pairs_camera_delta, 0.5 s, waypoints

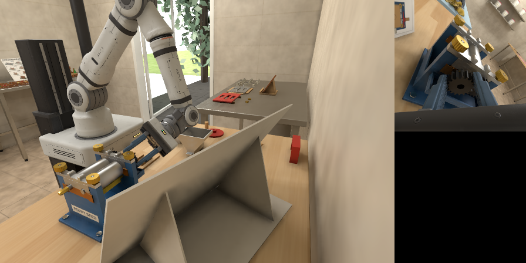R -175 68 567, -62 54 -58, -65 -76 -2, 39. Base. Camera 1245, -2 -92 -39

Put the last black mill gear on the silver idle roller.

position x=-5 y=+4 z=-9 rotation rx=-0.7 ry=-0.1 rz=+0.3 grip=-9 | base forward=+1 left=+0 turn_left=+0.0
